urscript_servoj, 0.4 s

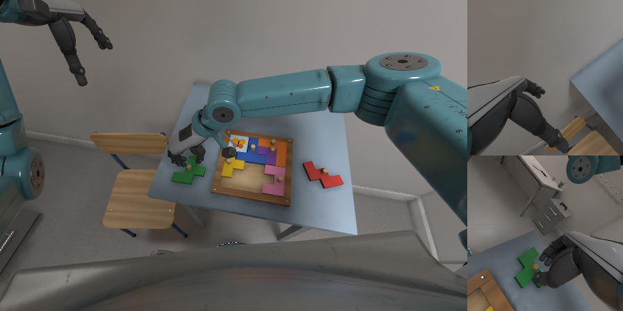R joints 82 13 -99 94 80 -42 -10, 394 90 61, -1 -1 -100, -1 100 -1, 25, tips 15 27 125, 21 67 126, 4 66 125. L joints 57 25 -11 112 36 -115 16, 530 249 283, 0 0 -100, -99 17 0, 96, tips 15 12 123, 21 -106 124, 4 -106 125. Torso joints 303. Camera 135 -6 540, 48 -4 -87, -9 -100 0
servoj([1.4376, 0.2248, -1.7345, 1.6403, 1.4030, -0.7403, -0.1668]) # right
rq_move(190) # right
set_thumb([0.015, 0.027, 0.125]) # right
set_index([0.021, 0.067, 0.126]) # right
set_middle([0.004, 0.066, 0.125]) # right
servoj([1.0020, 0.4318, -0.1984, 1.9514, 0.6307, -2.0131, 0.2830]) # left
rq_move(0) # left
set_thumb([0.015, 0.012, 0.123]) # left
set_index([0.021, -0.106, 0.124]) # left
set_middle([0.004, -0.106, 0.125]) # left
set_torso([0.303])

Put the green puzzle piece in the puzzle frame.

servoj([1.4286, 0.1905, -1.7327, 1.6137, 1.3839, -0.7380, -0.1493]) # right
set_thumb([0.015, 0.026, 0.124]) # right
set_index([0.021, 0.066, 0.125]) # right
set_middle([0.004, 0.066, 0.126]) # right
servoj([1.0015, 0.4319, -0.1970, 1.9514, 0.6316, -2.0124, 0.2826]) # left
